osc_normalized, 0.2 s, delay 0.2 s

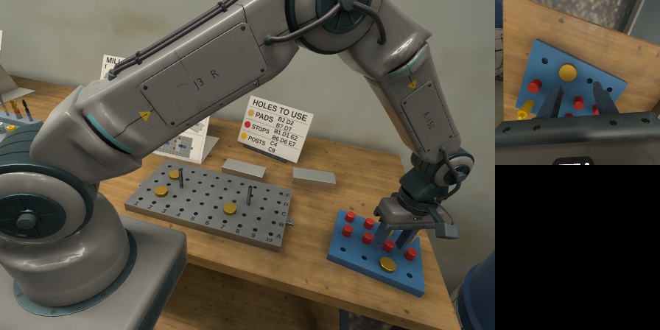R 331 -528 92, 0 0 -100, -36 93 0, 48. Base. Camera -131 -283 552, 80 15 -58, 25 -96 9

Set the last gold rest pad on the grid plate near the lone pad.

[-0.001, 0.001, -0.047, 0.000, 0.000, 0.000, 0.13, 0.000, 0.000, 0.000]
